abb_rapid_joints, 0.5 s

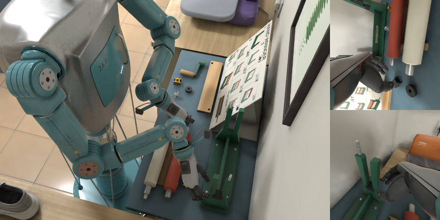R joints 20 11 -32 97 -24 -95 124, 503 -215 127, 54 12 -83, 8 -99 -9, 35, tips 15 22 124, 21 72 125, 4 72 125. L joints 40 16 -92 104 -3 -99 52, 350 75 65, 13 54 -83, -92 38 10, 35, tips 15 -22 124, 21 -72 125, 4 -72 125. Torso joints 505. Base. Camera 506 -688 1145, -17 57 -80, 96 29 0
T_ROB_R: MoveAbsJ [19.5,10.8,-32.4,96.7,-24.5,-95.2,124.1], vmax, fine, tool0;
T_ROB_R: g_MoveTo 35.1;
T_ROB_R: Set_thumb [14.7,21.7,124.4];
T_ROB_R: Set_index [21.1,71.5,125.2];
T_ROB_R: Set_middle [3.6,72.1,125.3];
T_ROB_L: MoveAbsJ [40.4,16.4,-91.8,103.8,-3.2,-99.1,52.1], vmax, fine, tool0;
T_ROB_L: g_MoveTo 34.8;
T_ROB_L: Set_thumb [14.8,-22.1,123.8];
T_ROB_L: Set_index [21.1,-72.0,125.2];
T_ROB_L: Set_middle [4.2,-71.7,125.3];
Set_torso [504.7];
Set_base [0.0,0.0,0.0];

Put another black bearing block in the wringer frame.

T_ROB_R: MoveAbsJ [17.7,12.3,-33.0,102.6,-24.5,-99.1,123.6], vmax, fine, tool0;
T_ROB_R: g_MoveTo 53.0;
T_ROB_R: Set_thumb [14.7,13.3,124.4];
T_ROB_R: Set_index [21.1,81.0,125.1];
T_ROB_R: Set_middle [3.6,81.3,125.3];
T_ROB_L: MoveAbsJ [40.4,16.5,-91.8,104.0,-3.2,-99.0,52.0], vmax, fine, tool0;
T_ROB_L: g_MoveTo 35.0;
T_ROB_L: Set_thumb [14.8,-21.8,123.9];
T_ROB_L: Set_index [21.0,-72.2,125.2];
T_ROB_L: Set_middle [4.2,-71.7,125.4];
